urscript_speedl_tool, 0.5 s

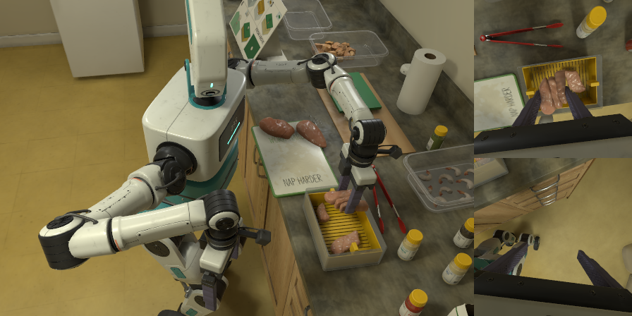R -16 889 485, 0 100 0, -34 0 -94, 128. L 325 922 750, -1 100 1, 15 1 -99, 59. Base. Camera 1048, 1 71 70, 100 -2 0

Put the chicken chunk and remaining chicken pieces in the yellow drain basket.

speedl(in_tool([0.000, 0.000, 0.000, 0.00, 0.00, 0.00]), a=5) # right
rq_move(0) # right
speedl(in_tool([0.003, 0.021, 0.011, 0.00, 0.00, 0.00]), a=5) # left
rq_move(144) # left
set_base([0.000, 0.000, 0.000])
